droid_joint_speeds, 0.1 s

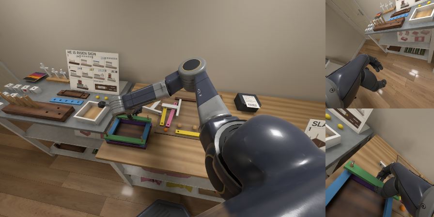R joints 24 92 -111 85 57 -81 114, 567 -160 81, 2 1 -100, 72 -69 1, 18, tips 15 30 124, 23 63 125, 5 63 125, -10 43 56, -22 42 51. L joints 87 56 -49 118 58 -102 12, 386 411 220, 0 0 -100, -99 -17 0, 32, tips 15 -23 124, 23 -70 125, 7 -70 125, -10 -40 66, -22 -39 59. Torso joints 578. Base. Head -34 46. Camera 100 -44 620, 57 -39 -72, -56 -83 0

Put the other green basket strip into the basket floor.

[-0.06, -0.14, -0.06, -0.07, -0.11, 0.04, 0.07, 0.97, 0.000, 0.000, 0.000, 0.000, 0.000, 0.000, 0.000, 0.000, 0.000, 0.000, 0.000, 0.000, 0.000, 0.000, 0.000, 0.00, 0.00, 0.00, 0.00, 0.00, 0.00, -0.01, 0.66, 0.000, 0.000, 0.000, 0.000, 0.000, 0.000, 0.000, 0.000, 0.000, 0.000, 0.000, 0.000, 0.000, 0.000, 0.000, 0.000, 0.000, 0.000, 0.00, 0.00, 0.00]
